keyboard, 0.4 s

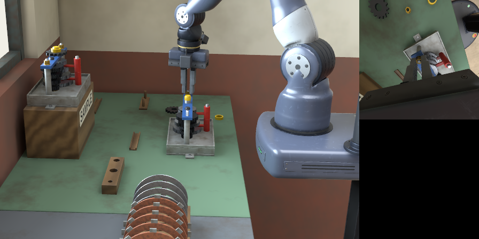R 36 537 1645, 0 100 1, 97 0 -25, 12. Camera 669, 1 36 93, 100 -2 0

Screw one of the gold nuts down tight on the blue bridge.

> e46 x10
